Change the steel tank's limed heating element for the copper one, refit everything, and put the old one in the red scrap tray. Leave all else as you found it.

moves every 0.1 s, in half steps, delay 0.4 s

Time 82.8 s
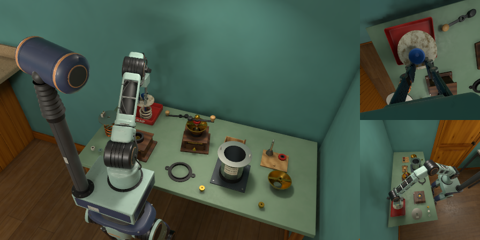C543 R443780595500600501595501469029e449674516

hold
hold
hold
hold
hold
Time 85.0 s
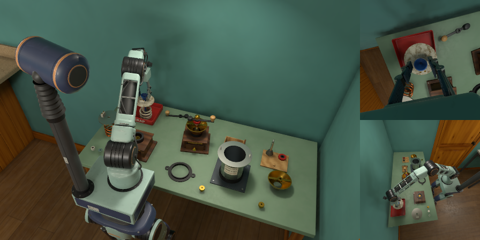C543 R446774603502600507595500469046e448674516

hold
R500500500
hold
hold
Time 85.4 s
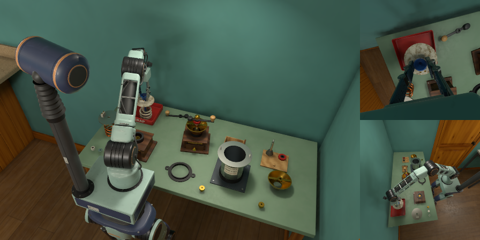C543 R446774603502600507595500469038e448674516

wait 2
R500476500
R500452500
R500436500
R500434500
R501428502
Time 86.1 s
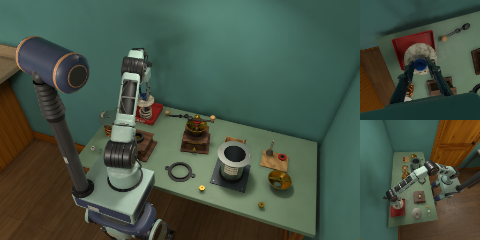C543 R446772603502600507595500469038e448673515

R500430500
R498430501
R498432501
R500430500
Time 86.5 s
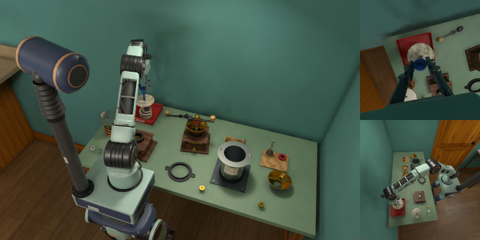C543 R446757603502600508595500469038e448669512

R499432498500502500500
R491434494500514500500
R482438488499530498500
R465450475499542498500
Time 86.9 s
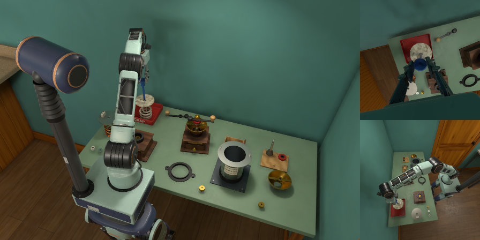C543 R446742603502600508595500469038e447666510

R451466466500548500500
R443476457500550500500
R440482457499550498500
R440488457499550498500
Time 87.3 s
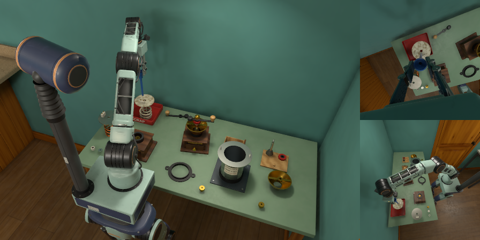C543 R442729600504600507587500451038e443663508

R440494457498550501500
R441496454498550501500
R439496455499550498500
R440498457499550498500
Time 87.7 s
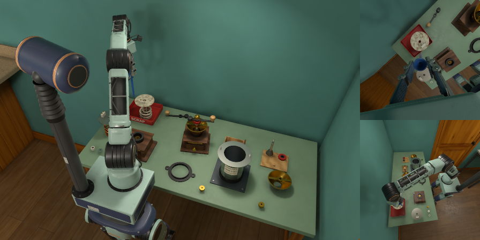C543 R429725591507600506563500422038e436655500

R440502457500550500500
R440504457500550500500
R439508455498552501500
R440516457498552501500
